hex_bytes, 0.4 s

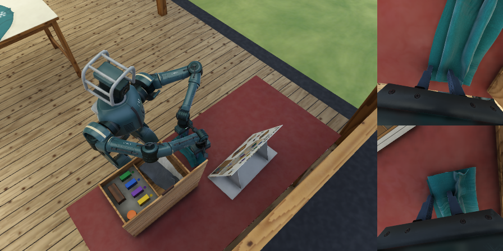R 21 1471 796, -4 100 -1, -87 -4 -50, 34. L -79 1470 934, -3 100 -3, -77 -5 -64, 36. Base. Camera 1485, -3 82 57, 100 3 0

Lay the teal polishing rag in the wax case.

802808819800800800B0E80A80182B800800800AC0800800800
